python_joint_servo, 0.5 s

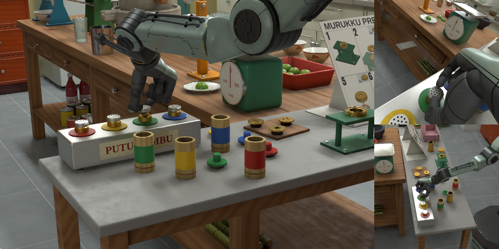R joints 4 39 50 -36 -69 91, 803 -162 102, 27 3 -96, 13 -99 1, 12, tips 22 34 130, 23 76 131, 8 53 76, -13 51 68. Torso joints 735. Camera -219 866 520, 62 -72 -30, -76 -65 -2
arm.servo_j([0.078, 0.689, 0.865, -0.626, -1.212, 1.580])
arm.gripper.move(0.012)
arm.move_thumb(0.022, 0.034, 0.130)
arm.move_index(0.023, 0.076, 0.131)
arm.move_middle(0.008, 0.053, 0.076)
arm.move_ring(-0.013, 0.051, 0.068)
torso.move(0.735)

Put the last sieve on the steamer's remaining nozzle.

arm.servo_j([0.080, 0.683, 0.835, -0.635, -1.170, 1.605])
arm.gripper.move(0.000)
arm.move_thumb(0.022, 0.040, 0.127)
arm.move_index(0.024, 0.069, 0.128)
arm.move_middle(0.008, 0.053, 0.077)
